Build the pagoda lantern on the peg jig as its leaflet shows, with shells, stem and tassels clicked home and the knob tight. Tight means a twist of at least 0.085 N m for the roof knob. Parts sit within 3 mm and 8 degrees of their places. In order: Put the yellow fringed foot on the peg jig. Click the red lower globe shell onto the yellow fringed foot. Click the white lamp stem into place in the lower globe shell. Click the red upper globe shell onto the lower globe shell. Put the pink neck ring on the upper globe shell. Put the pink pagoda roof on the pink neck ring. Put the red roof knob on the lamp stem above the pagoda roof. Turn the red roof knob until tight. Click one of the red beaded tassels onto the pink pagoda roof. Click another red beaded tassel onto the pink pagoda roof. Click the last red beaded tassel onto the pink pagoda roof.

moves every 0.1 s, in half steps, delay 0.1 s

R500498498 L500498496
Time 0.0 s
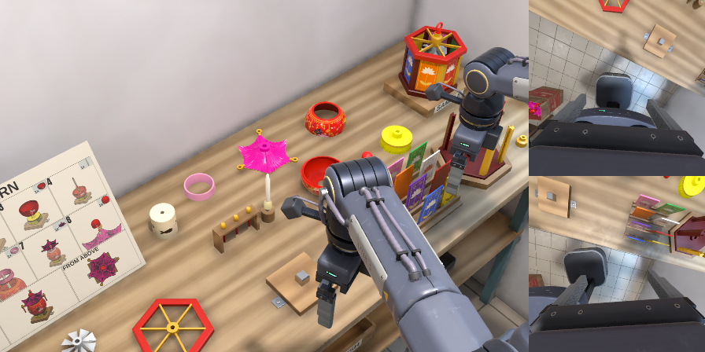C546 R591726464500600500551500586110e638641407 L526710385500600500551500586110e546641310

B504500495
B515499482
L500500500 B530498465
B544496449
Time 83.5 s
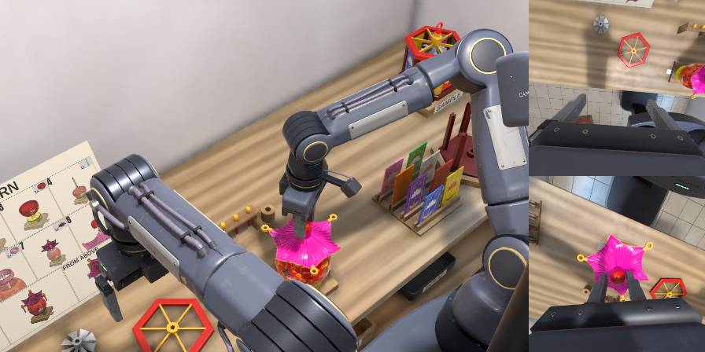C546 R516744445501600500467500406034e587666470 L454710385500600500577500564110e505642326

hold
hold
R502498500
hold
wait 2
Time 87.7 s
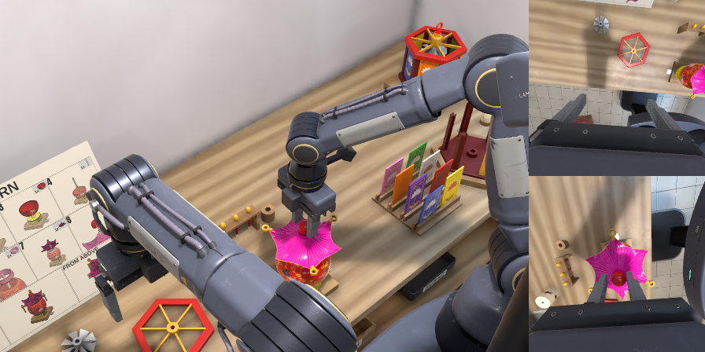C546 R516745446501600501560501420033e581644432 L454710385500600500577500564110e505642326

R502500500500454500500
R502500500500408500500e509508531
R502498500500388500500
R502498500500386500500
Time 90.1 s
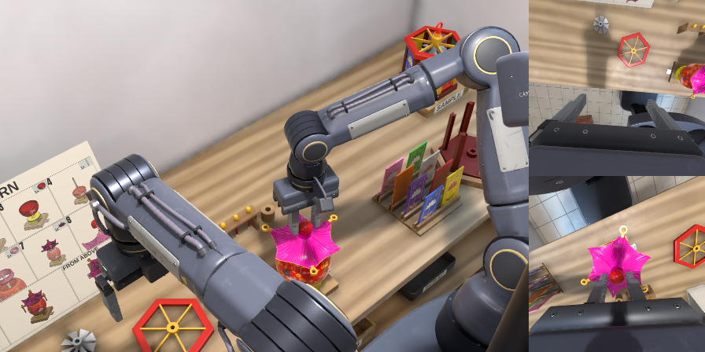C546 R516744446501600499413501451033e587661465 L454710385500600500577500564110e505642326

R502500500500386500500
R502498498500394502480
R502498498500428500500
R502498498500470500500
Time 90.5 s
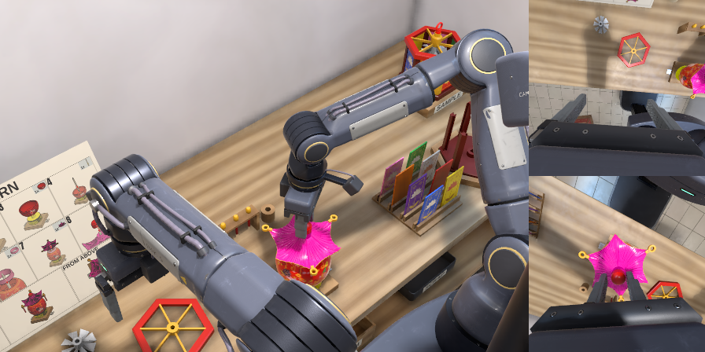C546 R516745446501600500473500404033e587666470 L454710385500600500577500564110e505642326

hold
R502500500500498500500
hold
hold
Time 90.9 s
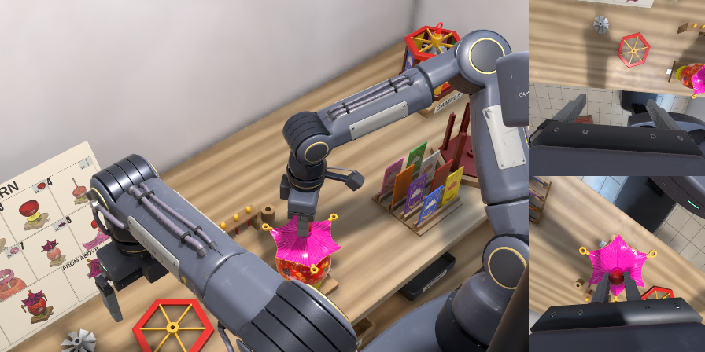C546 R516745446501600500479500402024e587667470 L454710385500600500577500564110e505642326

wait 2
R502500500500548500500e503494494
R502500500500594500500
R502500498500616500500
R502500498500616500500
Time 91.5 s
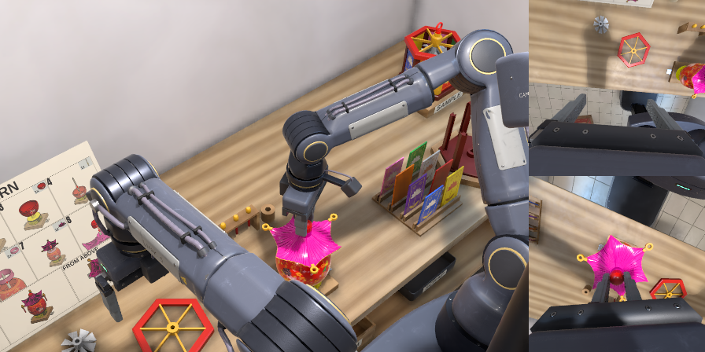C546 R516745446502600499450500413024e587666469 L454710385500600500577500564110e505642326

R502498498502614500500
R502498500502616500500
R502498500500614502500e500478478
R502498498500614502500
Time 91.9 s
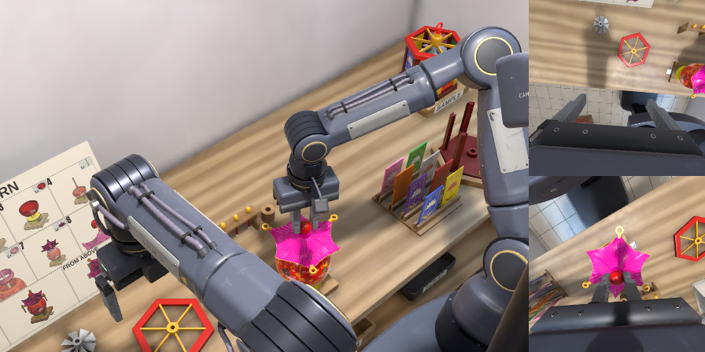C546 R516745446501600499402501480024e587659462 L454710385500600500577500564110e505642326

R500500498500614500500
R500500498500618500500
R500498500500614502500
R502498500502614502500
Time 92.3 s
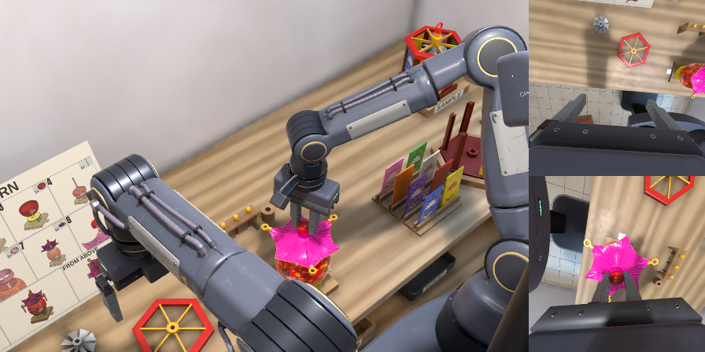C546 R516745445500600499419501559024e587655457 L454710385500600500577500564110e505642327

R500500500502614500500
R500500500500614500500
R500500500500618500500
R502500500502616500500e496490477
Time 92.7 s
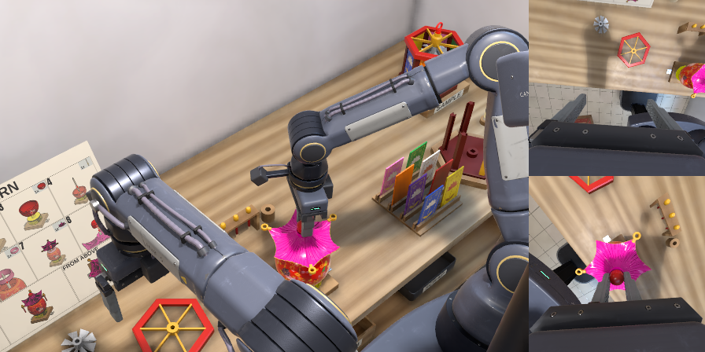C546 R516745445499600499489501599024e586651451 L454710385500600500577500564110e505642327

R502500500502614500500
R502500500502616500500
R502500500500618500500
R502500500500616502500
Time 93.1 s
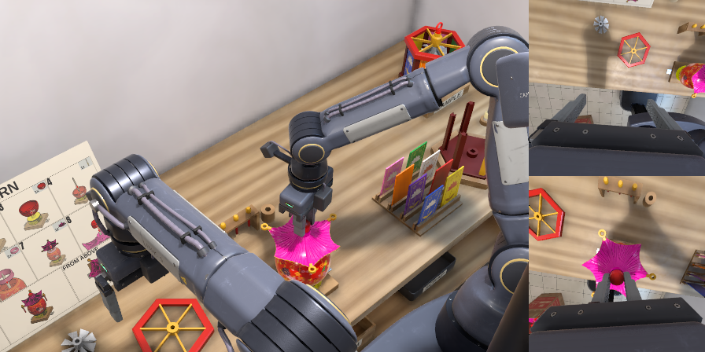C546 R516745446500600500566500575024e585649446 L454710385500600500577500564110e505642327

R502500500502618502500
R502500500500616500500
R502500500500614500500
R502500500500618502500
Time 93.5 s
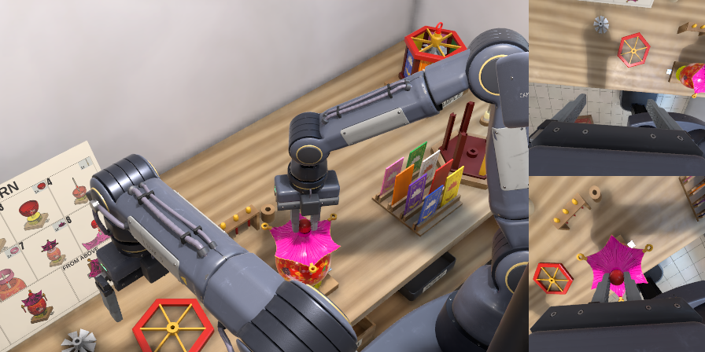C546 R516745446500600501600500502024e583646440 L454710385500600500577500564110e505642327

R502500498502616502500
R502500498502606502514
R502500500500572502510
R502500500500532502500
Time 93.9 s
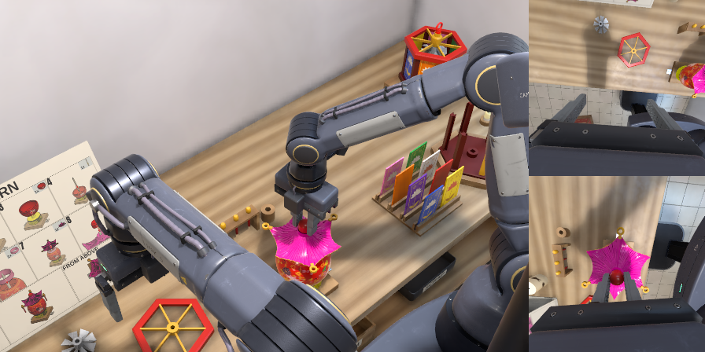C546 R516745446501600501570500428024e581645434 L454710385500600500577500564110e505642327

hold
hold
hold
hold
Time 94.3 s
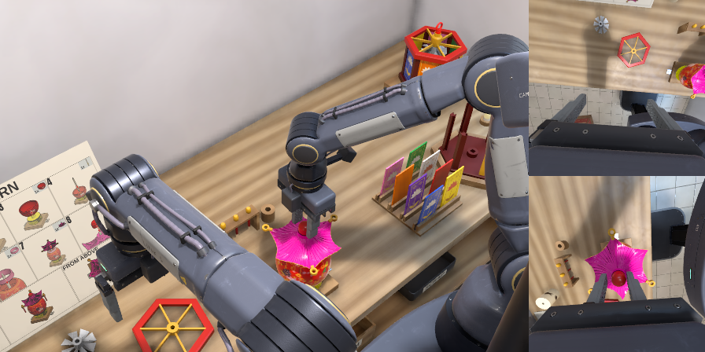C546 R516745446501600501559500419034e581644433 L454710385500600500577500564110e505642327

R502498500500500500500
hold
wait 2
R502500498500454500500
R502500498500408500500
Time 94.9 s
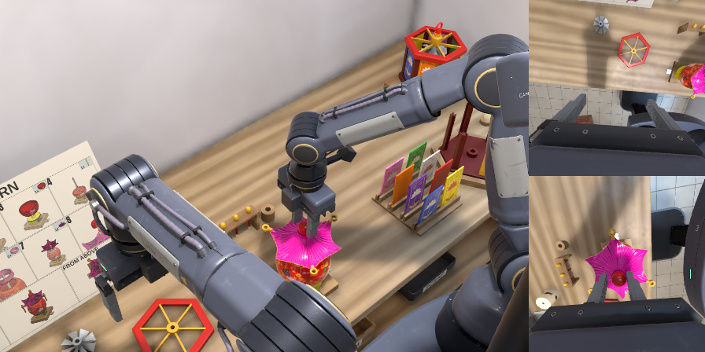C546 R516745446501600501561500421034e581644433 L454710385500600500577500564110e505642326

R502498500500386500500
R502498500500384500500e512510535
R502498500500384500500
R504498500500384500500
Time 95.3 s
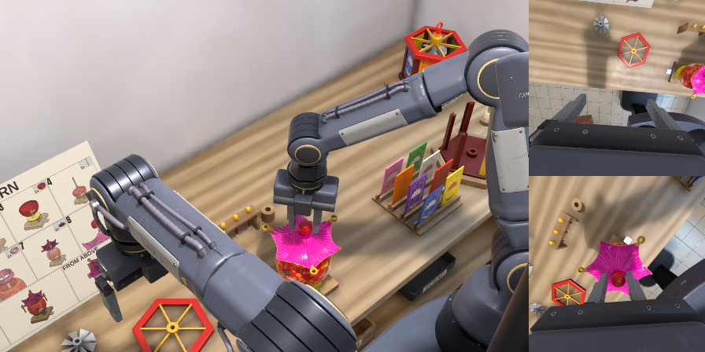C546 R516745446500600501599500489034e583646438 L454710385500600500577500564110e505642326

R502498498500382500500
R502500498500384500500
R502500500500384500500
R502500500500386500500
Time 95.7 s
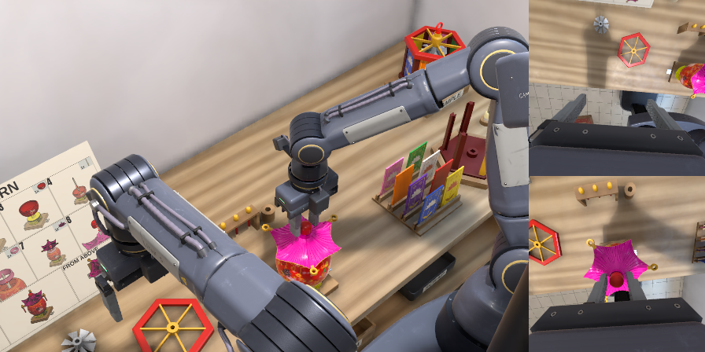C546 R516745446499600501575500566034e585648444 L454710385500600500577500564110e505642326

R502498498500384500500
R502498498500386500500
R502498498500384500500
R502500498500386500500
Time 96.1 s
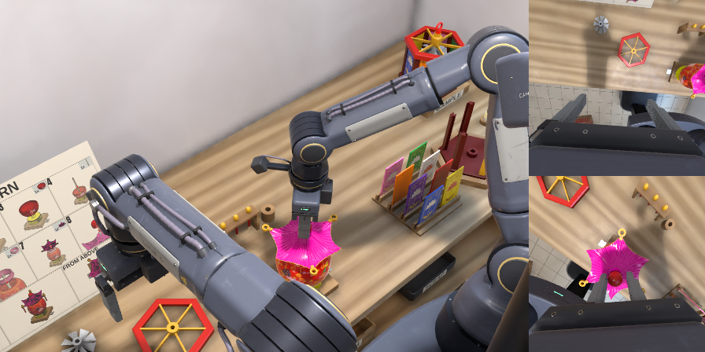C546 R516745446499600500501500600034e586650449 L454710385500600500577500564110e505642326

R502500498500384500500e504520535
R502500500500384500500
R502498500500386500500
R502500498500386500500
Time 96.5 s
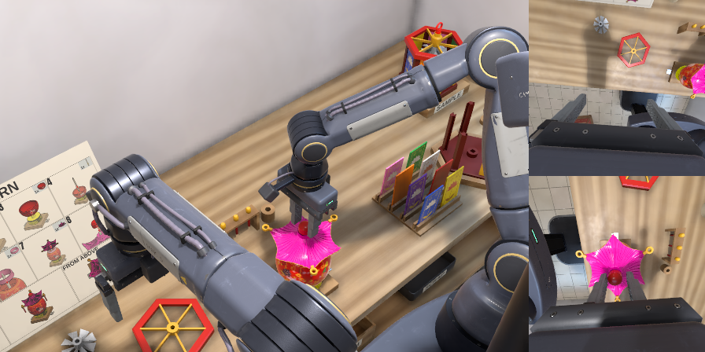C546 R516745446500600499427500568034e587654456 L454710385500600500577500564110e505642326

R502498498500384500500
R502500500500384500500
R502500500500386500500
R502500498500386500500e501530532
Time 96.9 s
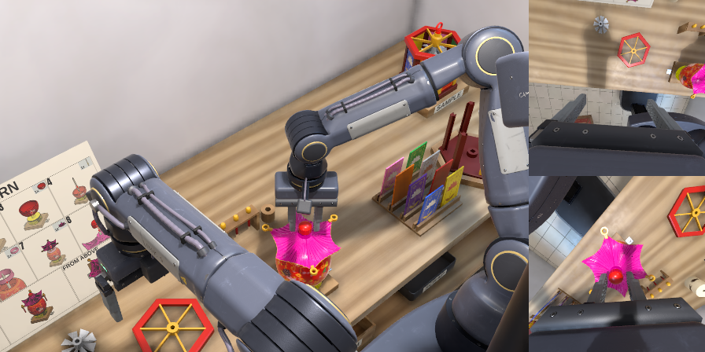C546 R516745446501600499400500491034e587658461 L454710385500600500577500564110e505642326

R502498498500386500500
R504498500500386500500
R502498500500384500500
R502500498500392500480
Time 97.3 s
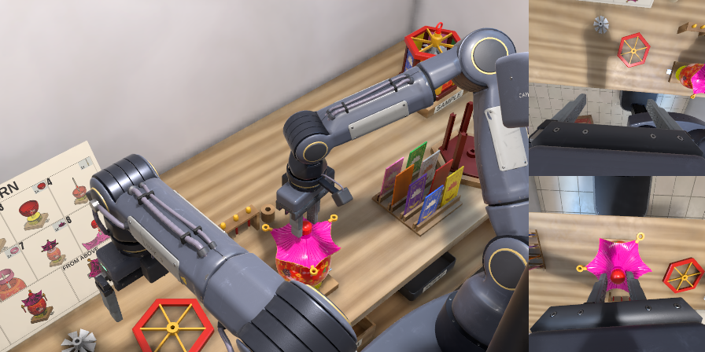C546 R516745446501600500439501421034e587664468 L454710385500600500577500564110e505642326

R502500498500428500500
R502500498500470500500
hold
hold
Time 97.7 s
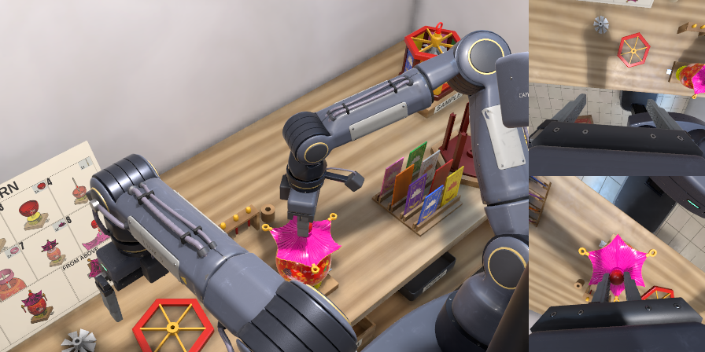C546 R516745446501600500479501402023e587668471 L454710385500600500577500564110e505642326

hold
hold
R502498500500546500500
R502498500500594500500
R502498498500616502500e504474478
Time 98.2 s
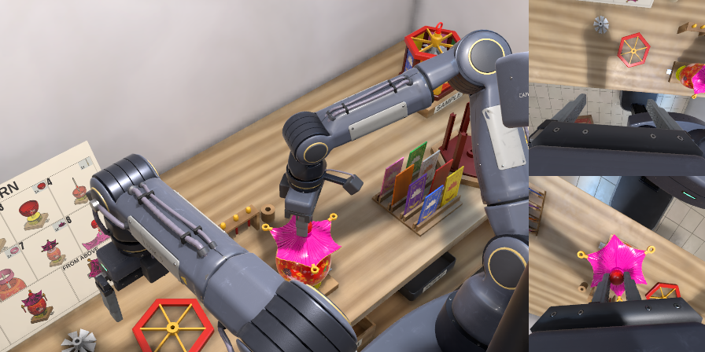C546 R516745446502600500458501409023e587667470 L454710385500600500577500564110e505642326

R502498498500614502500
R502498500500614502500
R500498498500616500500
R500498498500616500500
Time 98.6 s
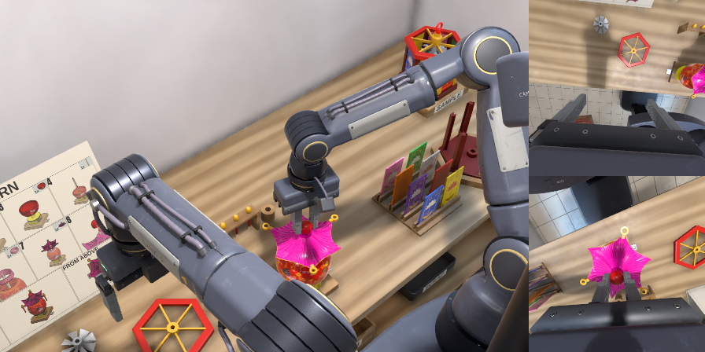C546 R516745446501600499405501470023e587661465 L454710385500600500577500564110e505642326

R500498498502616502500
R500498500502616502500
R500498500502614502500
R500498500500616502500
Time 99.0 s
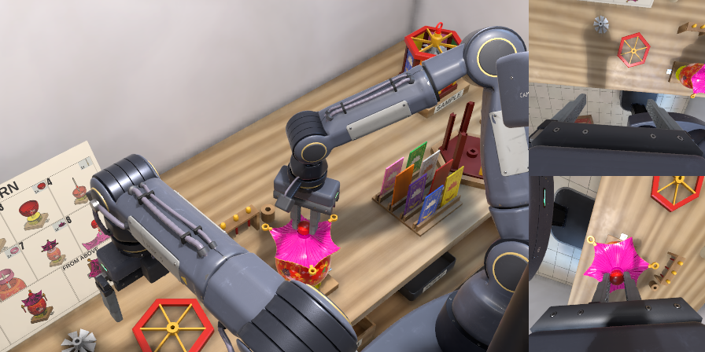C546 R516745445501600499414501550023e587656458 L454710385500600500577500564110e505642326

R500498500502614502500e500484478
R502500500502614502500
R502500502502616500500
R502500502502618500500
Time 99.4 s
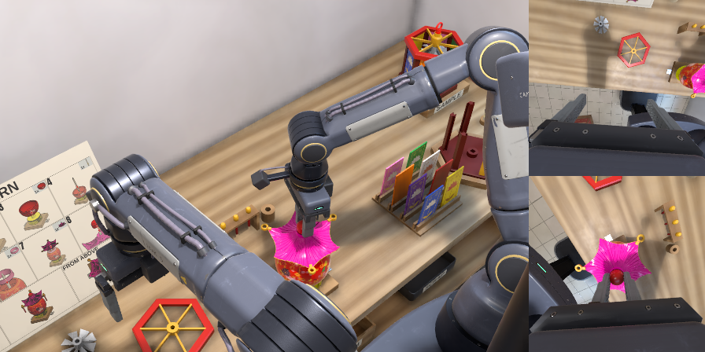C546 R516745445499600499479501598023e587652453 L454710385500600500577500564110e505642326

R502500500502616500500
R502500500502616500500
R502500500500616500500
R502500500500616500500
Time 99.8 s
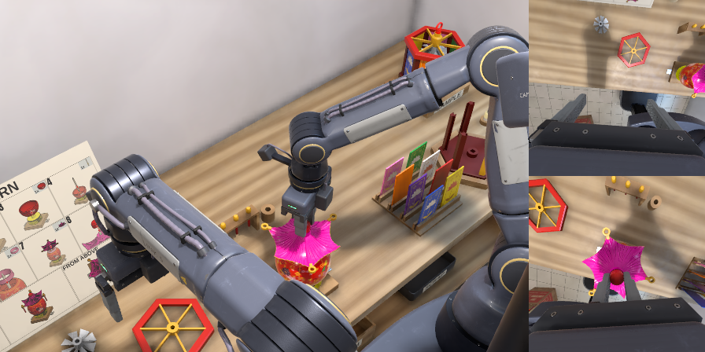C546 R516745446500600500559500581023e585649447 L454710385500600500577500564110e505642327

R502500500502614502500
R502500500502614502500
R502500500502616502500
R500500500500616502500
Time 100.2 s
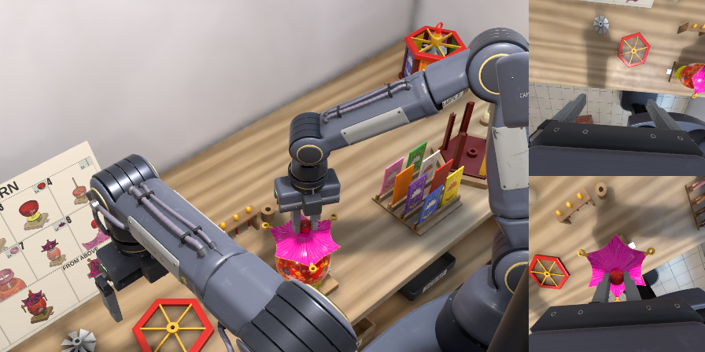C546 R516745446500600501599500511023e584646441 L454710385500600500577500564110e505642327

R500500500500614502500
R500500500502618502500e492494477
R502500500502610502514
R502500500502570502510
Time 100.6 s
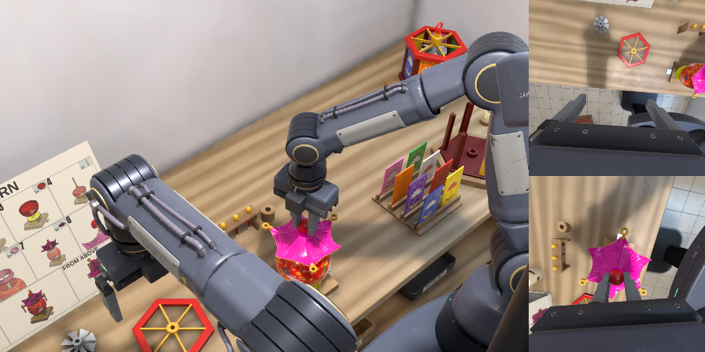C546 R516745445501600501575499434023e581645435 L454710385500600500577500564110e505642327

R502500500502530502500
hold
hold
hold
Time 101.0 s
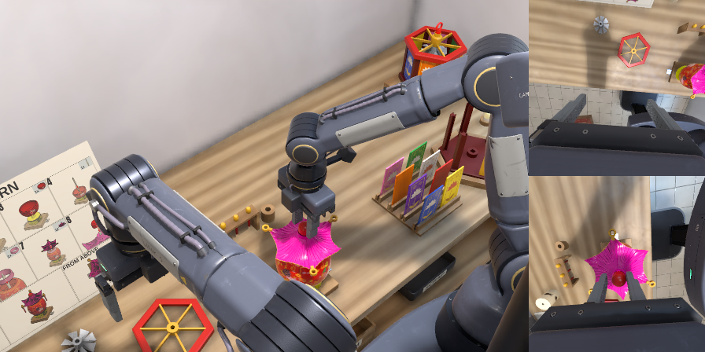C546 R516745446501600501558500419033e581645433 L454710385500600500577500564110e505642327

hold
hold
R502498500500454500500
R502498500500408500500
R502498500500386500500
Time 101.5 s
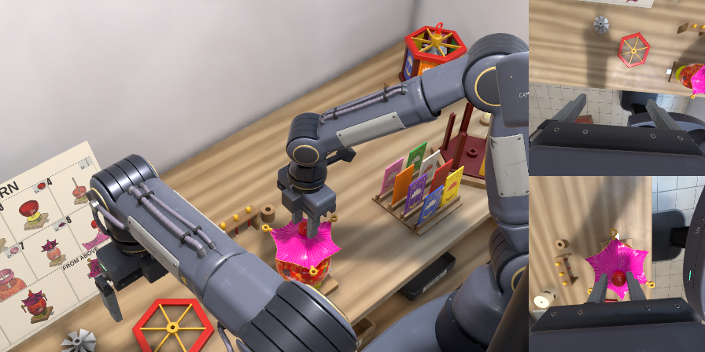C546 R516745446501600501567500426033e581645434 L454710385500600500577500564110e505642326

R502500500500384500500
R502500498500384500500
R502498498500382500500
R502498498500386500500
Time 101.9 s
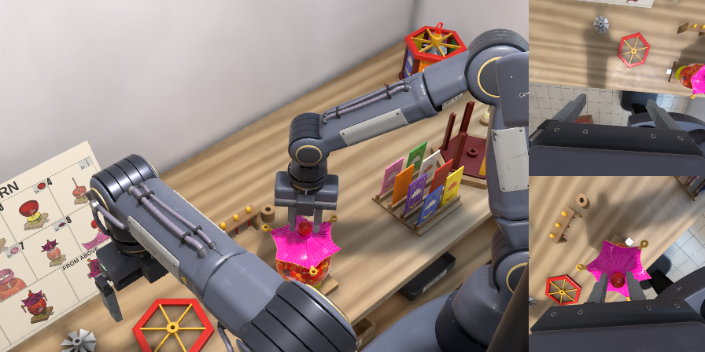C546 R516745446500600501600500500033e583646440 L454710385500600500577500564110e505642326

R502498500500386500500
R502500500500384500500
R502500500500386500500
R502500498500384500500e506516535
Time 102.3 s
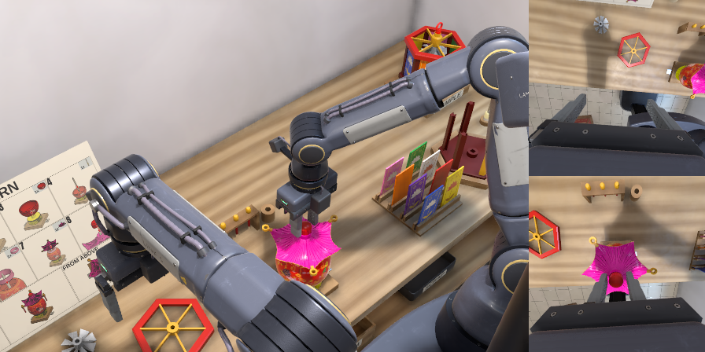C546 R516745446499600501567500574033e585648445 L454710385500600500577500564110e505642326

R502498498500386500500
R502498498500382500500
R502500498500384500500
R502500500500384500500
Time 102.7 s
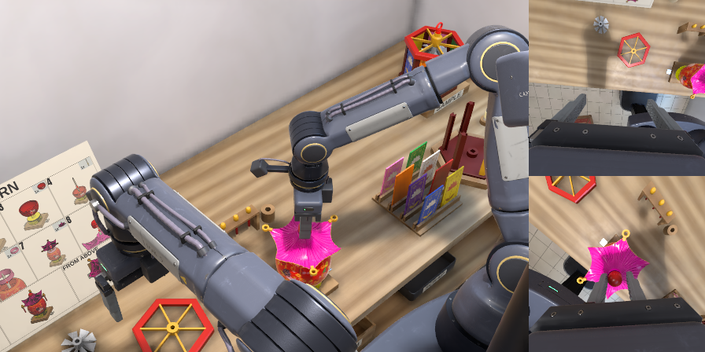C546 R516745446499600500490500600033e586651452 L454710385500600500577500564110e505642326

R502498500500386500500
R502498498500386500500
R502500498500386500500
R502500500500386500500e503526532
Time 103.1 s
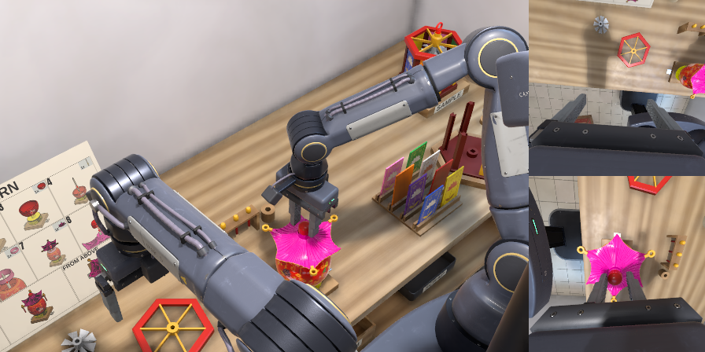C546 R516745446500600499420501559033e587655457 L454710385500600500577500564110e505642326

R502500500500382500500
R504500500500384500500
R504498498500384502500
R502498498500386502500
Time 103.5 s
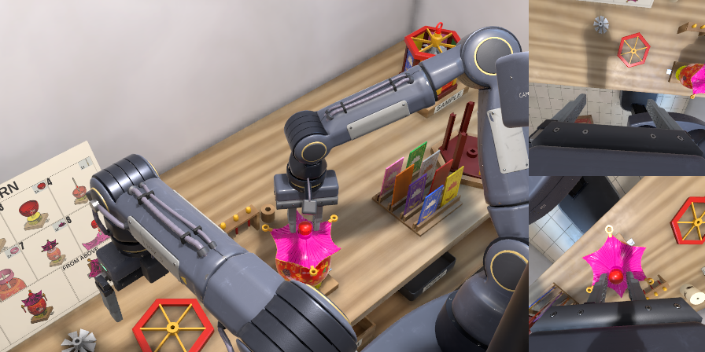C546 R516745446501600499402501480033e587660463 L454710385500600500577500564110e505642326

R502500498500384500500
R502500500500382500500e497534532
R502500500500390500480
R502498500500430500500
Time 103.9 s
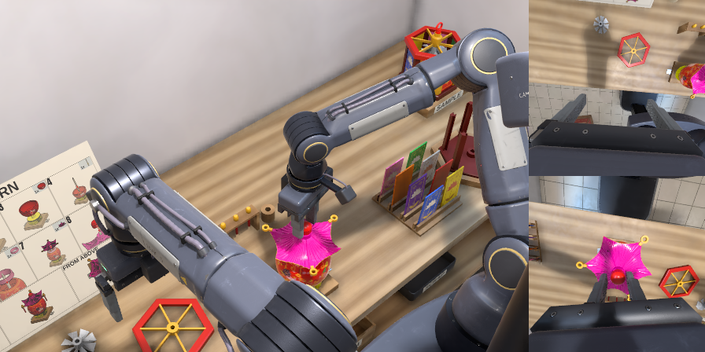C546 R516745446501600499449500414033e587666469 L454710385500600500577500564110e505642326

R502498498500468500500
hold
R502500498
hold
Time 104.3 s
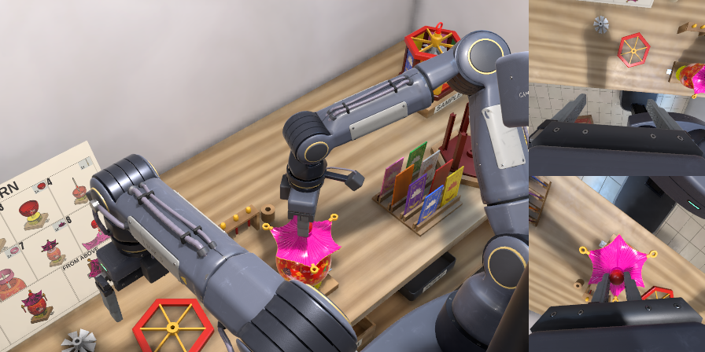C546 R516745446501600500479500402024e587668471 L454710385500600500577500564110e505642326

hold
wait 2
R502500498500542500500
R502500498500582500500
R502500498500602500500
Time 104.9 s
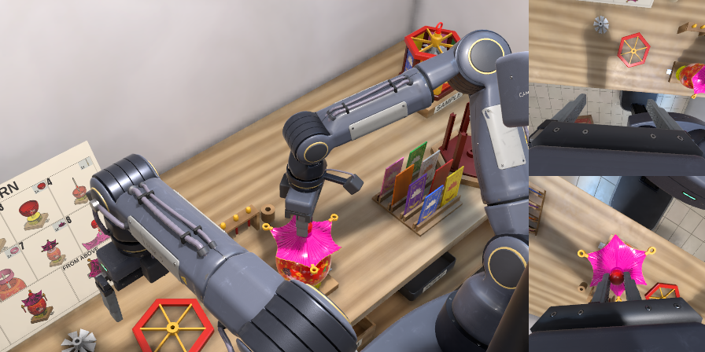C546 R516745446501600500460500408024e587667471 L454710385500600500577500564110e505642326

R502500500500602500500
R502500500500602502500e502480480
R502500500502604502500
R500500500502604500500
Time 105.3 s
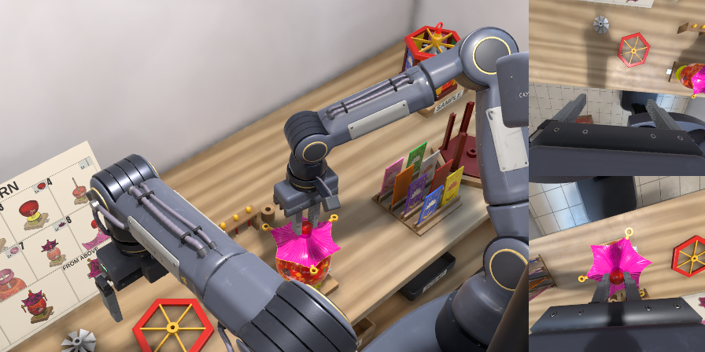C546 R516745446501600499409500459024e587662466 L454710385500600500577500564110e505642326

R500500498500602500500
R500500500500604502500
R502500500502604502500
R502500500502604500500
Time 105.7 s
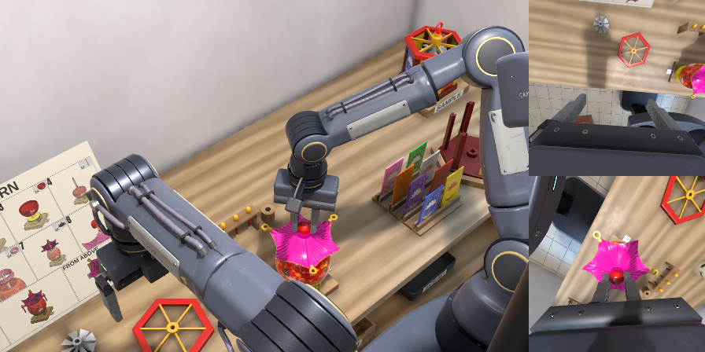C546 R516745446500600499405501531024e587657460 L454710385500600500577500564110e505642326

R500500500500602500500
R500500500500604502500
R500500500502602502500e498486480
R502500500502602500500
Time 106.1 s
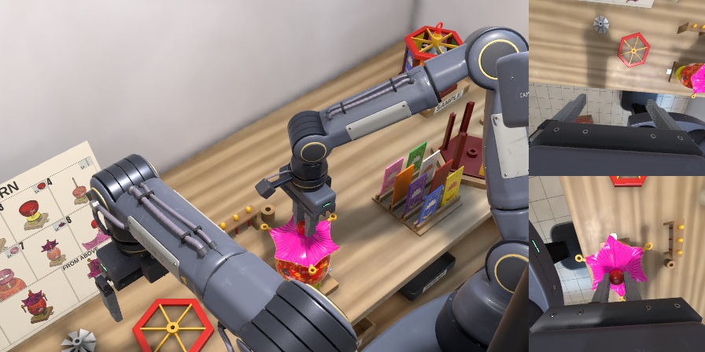C546 R516745446499600499451501587024e587653455 L454710385500600500577500564110e505642327

R502500500500602500500
R502500500502604500500
R502500500502600500500
R502500500500580500500
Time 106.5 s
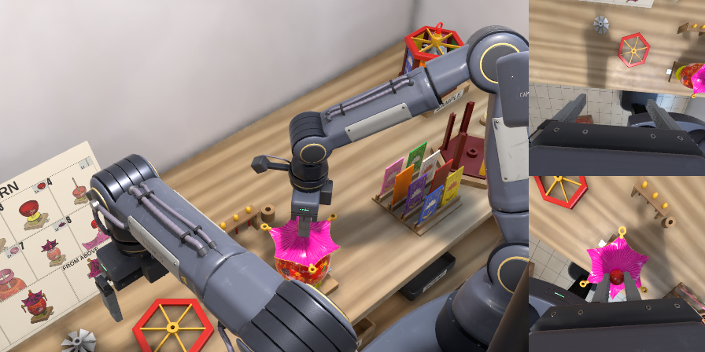C546 R516745445499600500522500597024e586650450 L454710385500600500577500564110e505642327

R502500500500558500500
R500500500500546500500
R502500500502544500500
R502500500502544502500
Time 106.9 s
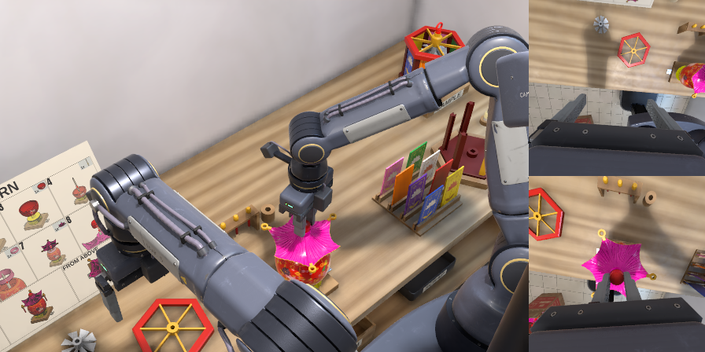C546 R516745446500600500561500580024e585649446 L454710385500600500577500564110e505642327

R502500500500544502500
R502500500500544500500
R500500500500544500500
R502500500500544502500
